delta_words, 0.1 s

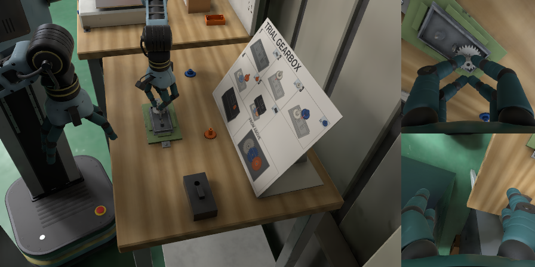R -233 557 491, 0 100 0, 85 0 52, 112, tips 19 -66 131, 19 66 131, -19 66 131, -19 -66 131. L -91 721 801, 0 100 -1, -79 1 61, 6, tips 19 11 131, 19 -11 130, -19 -7 129, -19 7 129. Base. Camera 1589, 3 73 68, 100 -4 0

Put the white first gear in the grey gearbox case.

R right 0 tipaway 0 L down 7 close 6t500496499i500506498m500502500r500499500 B500500500
